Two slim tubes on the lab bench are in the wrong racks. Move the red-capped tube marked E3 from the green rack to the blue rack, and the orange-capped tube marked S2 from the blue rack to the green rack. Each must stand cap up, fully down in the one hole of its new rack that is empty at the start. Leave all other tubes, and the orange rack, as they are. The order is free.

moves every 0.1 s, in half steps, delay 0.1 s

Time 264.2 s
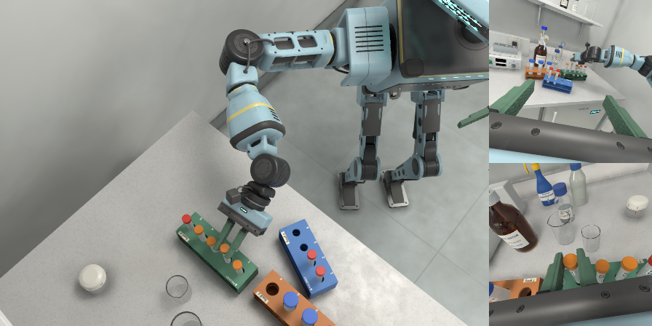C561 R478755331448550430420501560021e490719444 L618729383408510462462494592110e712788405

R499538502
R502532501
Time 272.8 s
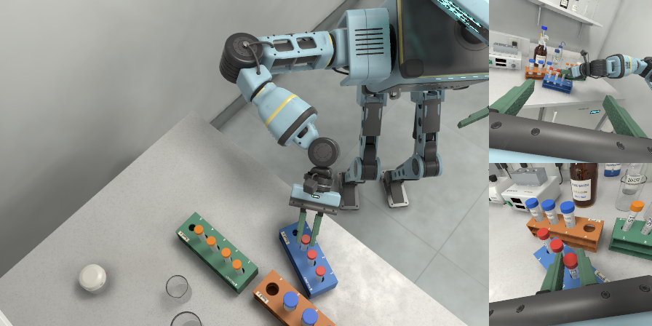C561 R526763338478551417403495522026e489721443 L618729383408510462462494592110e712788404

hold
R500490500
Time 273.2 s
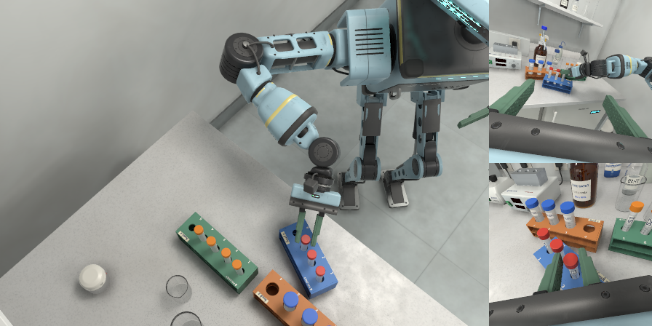C561 R526763338478551417403495522026e489721443 L618729383408510462462494592110e712788404

R504432512
R508420527
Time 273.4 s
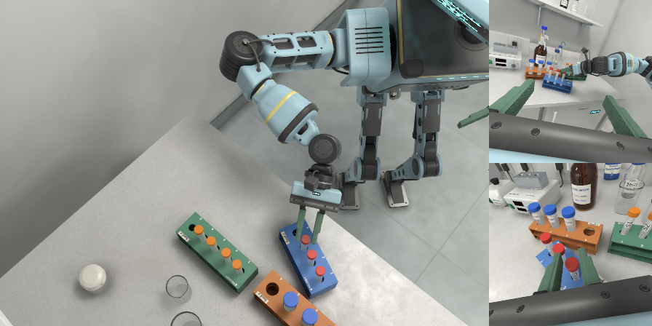C561 R526758339478551417403495522026e489720444 L618729383408510462462494592110e712788404

R513420545
R516430559
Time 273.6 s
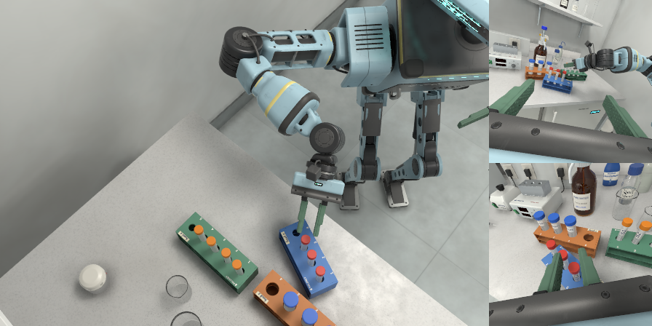C561 R527749342478551417403495522026e489719447 L618729383408510462462494592110e712788404

R515440563
R515452556
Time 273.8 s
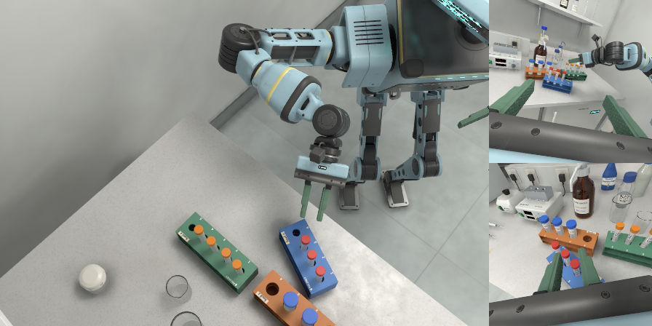C561 R528741348478551417403495522026e488720450 L619729383408510462462494592110e712788404

R512470539
R506484523
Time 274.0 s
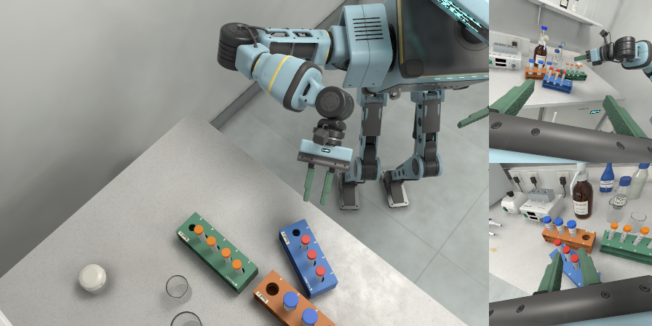C561 R530736353478551417403495522026e487721453 L618729383408510462462494592110e712788404

R502494508
hold
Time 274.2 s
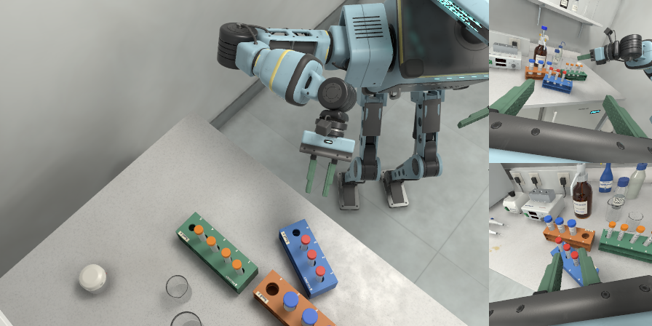C561 R531734357478551417403495522026e487722454 L619729383408510462462494592110e712788404

hold
R500500500
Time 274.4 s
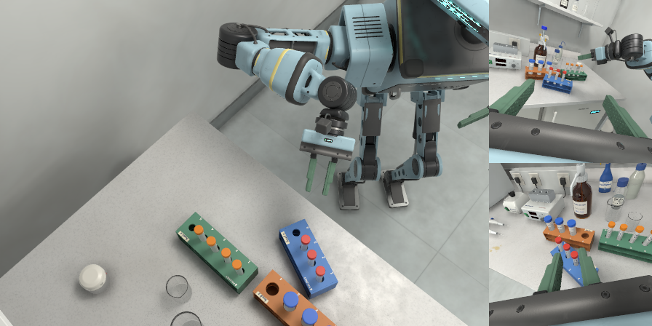C561 R531733358478551417403495522026e487722454 L618729383408510462462494592110e712788404

hold
hold
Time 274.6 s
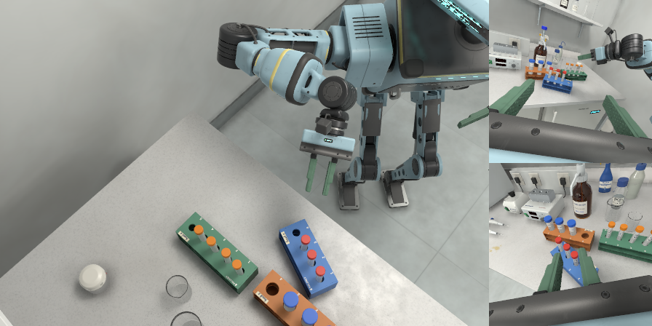C561 R531733358478551417403495522026e487722454 L618729383408510462462494592110e712788404

hold
hold
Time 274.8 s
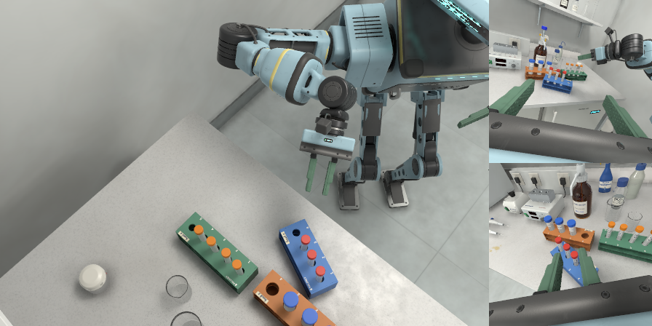C561 R531733358478551417403495522026e487722454 L618729383408510462462494592110e712788404

hold
hold
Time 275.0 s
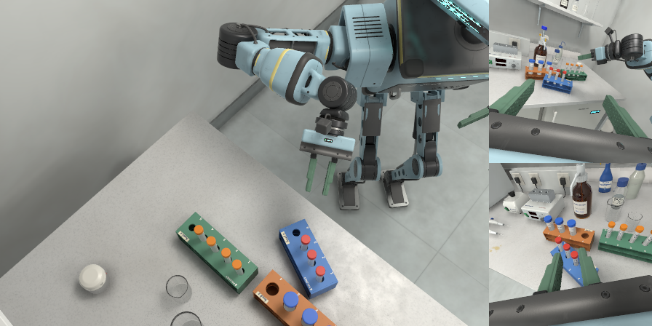C561 R531733358478551417403495522026e487722454 L618729383408510462462494592110e712788404

done
